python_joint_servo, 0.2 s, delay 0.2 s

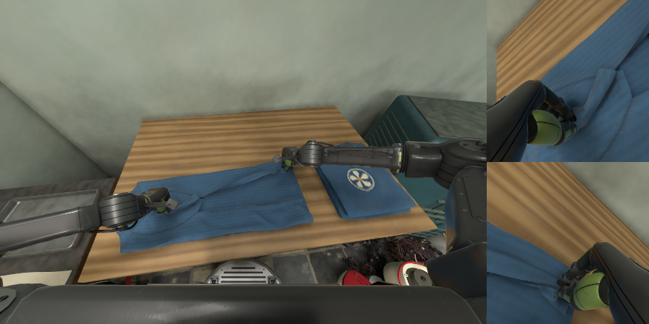R joints 83 44 -113 102 37 -48 79, 523 -181 26, 1 -1 -100, 99 12 1, 0, tips 14 39 125, 22 50 126, 5 50 126, -13 47 122, -28 49 109. L joints 42 77 -78 140 -155 69 -98, 320 268 40, -11 -1 -99, -99 -11 11, 0, tips 14 -43 124, 21 -53 126, 2 -49 126, -13 -47 122, -28 -49 110. Torso joints 433. Base. Head 0 52. Camera 98 1 595, 62 0 -79, 0 -100 0
right.servo_j([1.450, 0.776, -1.978, 1.783, 0.637, -0.844, 1.371])
right.gripper.move(0.000)
right.move_thumb(0.014, 0.039, 0.125)
right.move_index(0.022, 0.050, 0.126)
right.move_middle(0.005, 0.050, 0.126)
right.move_ring(-0.013, 0.047, 0.122)
right.move_little(-0.028, 0.049, 0.109)
left.servo_j([0.741, 1.340, -1.363, 2.435, -2.702, 1.206, -1.717])
left.gripper.move(0.000)
left.move_thumb(0.014, -0.043, 0.124)
left.move_index(0.021, -0.053, 0.126)
left.move_middle(0.002, -0.049, 0.126)
left.move_ring(-0.013, -0.047, 0.122)
left.move_little(-0.028, -0.049, 0.110)
torso.move(0.433)
base.move(0.000, 0.000, 0.000)
head.move(0.001, 0.902)

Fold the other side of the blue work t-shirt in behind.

right.servo_j([1.446, 0.800, -1.973, 1.819, 0.622, -0.854, 1.384])
right.move_thumb(0.022, 0.084, 0.097)
right.move_index(0.018, 0.023, 0.111)
right.move_middle(0.005, 0.036, 0.117)
right.move_ring(-0.013, 0.048, 0.122)
left.move_thumb(0.021, -0.085, 0.097)
left.move_index(0.019, -0.027, 0.112)
left.move_middle(0.006, -0.037, 0.118)
left.move_ring(-0.013, -0.048, 0.121)
left.move_little(-0.028, -0.050, 0.109)
